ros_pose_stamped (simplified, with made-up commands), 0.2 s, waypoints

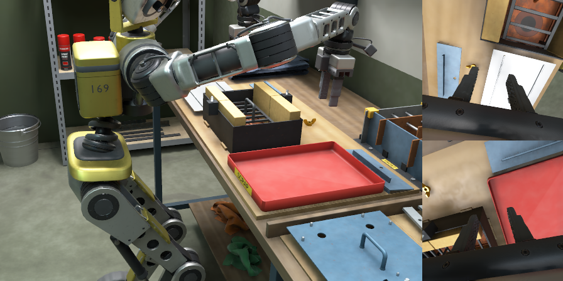R 493 -248 170, -5 0 -100, -5 -100 0, 48. L 407 105 169, 6 0 -100, -100 -1 -6, 48. Base. Camera -150 -1295 601, 27 86 -43, 96 -29 2
right_pose: {position: {x: 0.4935, y: -0.2480, z: 0.1699}, orientation: {x: 0.999, y: -0.023, z: -0.027, w: 0.001}}
right_gripper: {position: 0.0477}
left_pose: {position: {x: 0.4075, y: 0.1052, z: 0.1687}, orientation: {x: -0.711, y: 0.703, z: -0.020, w: 0.019}}
left_gripper: {position: 0.0477}
base: {forward: 0.0000, left: 0.0000, turn_left: 0.000}

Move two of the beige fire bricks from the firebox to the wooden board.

right_pose: {position: {x: 0.4791, y: -0.2228, z: 0.1699}, orientation: {x: 0.972, y: -0.235, z: -0.020, w: 0.006}}
left_pose: {position: {x: 0.3698, y: 0.0735, z: 0.1688}, orientation: {x: -0.711, y: 0.703, z: -0.016, w: 0.012}}
base: {forward: 0.0001, left: 0.0000, turn_left: 0.000}
